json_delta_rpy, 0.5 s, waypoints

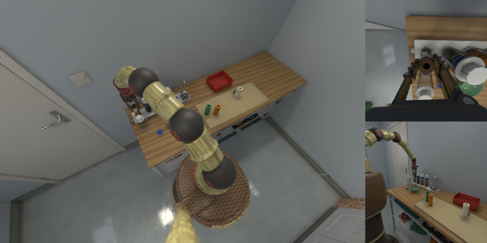R 752 204 158, 1 0 -100, 7 -100 0, 39. Base. Camera 40 164 1054, 41 -23 -88, -48 -88 1

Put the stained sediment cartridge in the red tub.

{"arm": {"position": {"x": 0.1, "y": -0.1, "z": 198.6}, "grip": 0.00}, "base": {"forward": 0.1, "left": 0.1, "turn_left": 0.0}}
